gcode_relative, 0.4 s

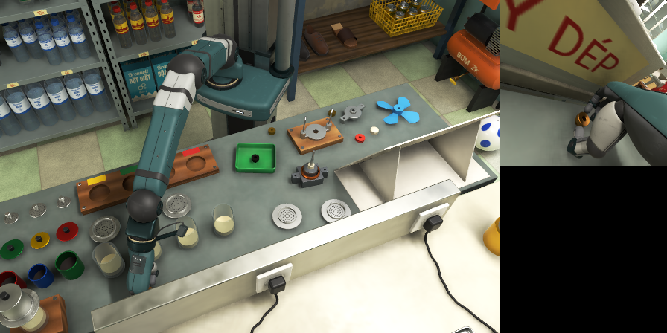R 809 177 805, 4 1 -100, 98 21 4, 18, tips 17 24 106, 17 70 108, 7 43 74. Base. Camera 1049 560 1784, -56 -26 -79, -42 91 0

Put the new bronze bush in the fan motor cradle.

G91 G1 X0.0 Y0.1 Z-0.4 A0.0 B0.0 C0.0 S10.4
M100 (thumb) 0.1 5.4 0.0
M100 (index) 0.0 -6.1 0.0
